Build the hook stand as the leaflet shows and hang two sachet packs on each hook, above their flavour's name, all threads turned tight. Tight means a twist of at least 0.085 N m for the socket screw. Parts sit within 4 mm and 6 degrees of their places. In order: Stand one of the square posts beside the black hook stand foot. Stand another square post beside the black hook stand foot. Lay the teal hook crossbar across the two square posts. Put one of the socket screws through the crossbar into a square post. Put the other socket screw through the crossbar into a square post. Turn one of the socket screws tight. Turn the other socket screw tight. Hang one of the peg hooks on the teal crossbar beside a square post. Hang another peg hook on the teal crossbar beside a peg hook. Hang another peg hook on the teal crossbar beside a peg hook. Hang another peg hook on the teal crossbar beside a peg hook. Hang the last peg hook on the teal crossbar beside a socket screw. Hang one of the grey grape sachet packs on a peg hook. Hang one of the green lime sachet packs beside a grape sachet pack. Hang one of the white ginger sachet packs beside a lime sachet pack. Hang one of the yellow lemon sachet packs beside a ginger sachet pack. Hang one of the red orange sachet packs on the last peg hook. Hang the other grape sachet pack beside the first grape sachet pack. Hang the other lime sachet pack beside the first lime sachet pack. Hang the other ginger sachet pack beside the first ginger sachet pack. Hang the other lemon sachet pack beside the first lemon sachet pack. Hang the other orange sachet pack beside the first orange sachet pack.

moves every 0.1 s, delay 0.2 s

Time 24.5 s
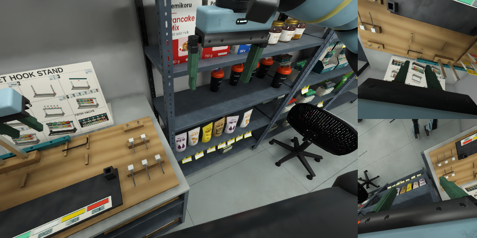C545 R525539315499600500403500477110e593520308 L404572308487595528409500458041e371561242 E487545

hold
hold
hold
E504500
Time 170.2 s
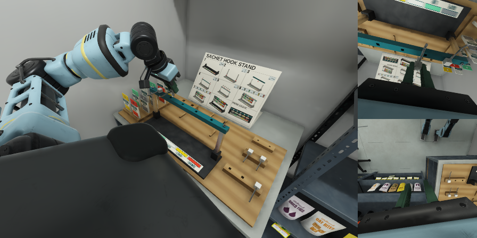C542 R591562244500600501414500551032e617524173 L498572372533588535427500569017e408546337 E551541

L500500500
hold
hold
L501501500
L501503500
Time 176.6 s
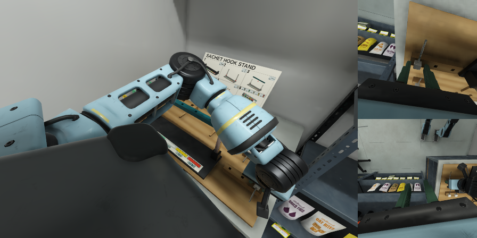C542 R591562244500600501414500551032e617524173 L570622301523594525427499568033e507541337 E551541

L500501500500500500467
hold
hold
hold
hold
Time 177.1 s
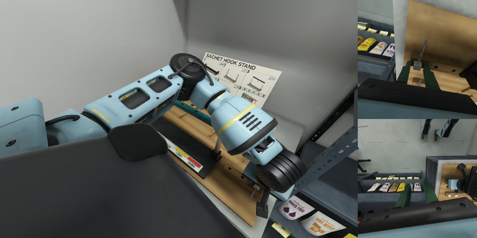C542 R591562244500600501414500551032e617524173 L570622301523594525427499568033e507541337 E551541

hold
hold
hold
hold
hold
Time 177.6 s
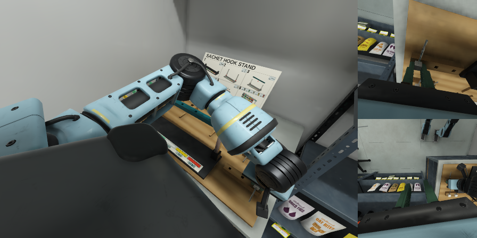C542 R591562244500600501414500551032e617524173 L570622301523594525427500568017e507541337 E551541

L500495500
L500489500
L500486500
L499486498e498488500
L495477488e500483498
L490466480e501478496
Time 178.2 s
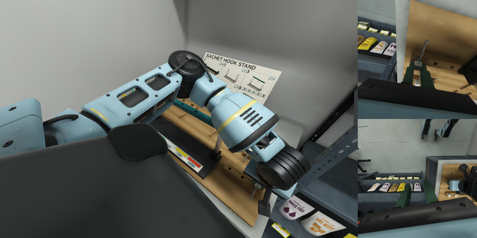C542 R591562244500600501414500551032e617524173 L571619301523594525427500568017e507539337 E551541

L487458488e493476501
L488454502e483473506
L488452510e478472507
L489451512e476474507
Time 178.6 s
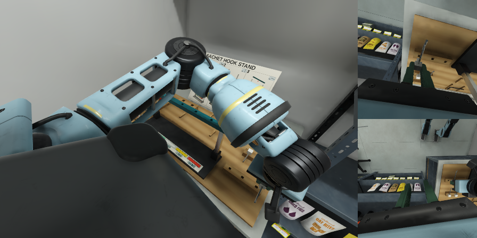C542 R591562244500600501414500551032e617524173 L567605296523594526427500568017e505531337 E551541

L488452512e475475506
L486454514
L480463521
L475471529
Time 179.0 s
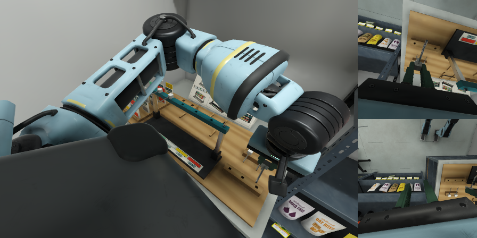C542 R591562244500600501414500551032e617524173 L562584300524594525427500568017e495519340 E551541

L470484535
L468494539e450507516
L467499540e449510513
L467500539e449513510
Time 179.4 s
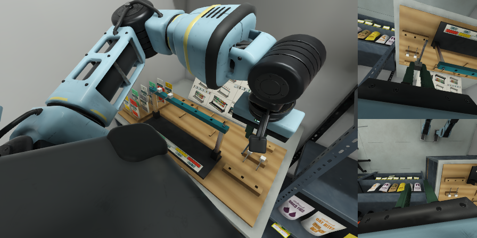C542 R590561243500600501414500551032e617524173 L551571311523594525427500568017e478516345 E551541

L467502539e450516507
L467500539e451516503
L468499539500500500500
L467500539
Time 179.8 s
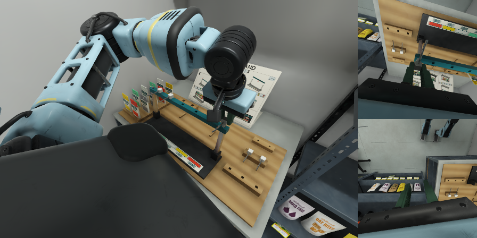C542 R591562244500600501414500551032e617524173 L537571329523594525427500568017e456522350 E551541

L467500539
L467500539
L467500539
L469501538
